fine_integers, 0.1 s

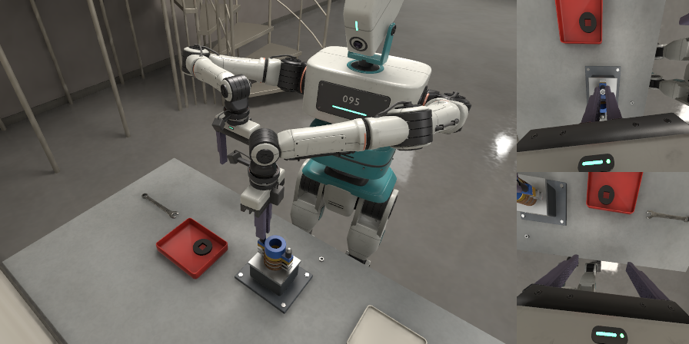R 361 -241 1037, 0 0 -100, -12 -99 0, 116. L 523 -57 1018, 0 0 -100, -100 -5 0, 12. Base. Camera 1011 228 1671, -66 -41 -63, -53 85 1
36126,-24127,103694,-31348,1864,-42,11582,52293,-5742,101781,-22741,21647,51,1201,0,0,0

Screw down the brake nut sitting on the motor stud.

36093,-24120,103716,-31350,1863,-52,11582,52291,-5743,101781,-17626,25974,44,0,22,-10,-3
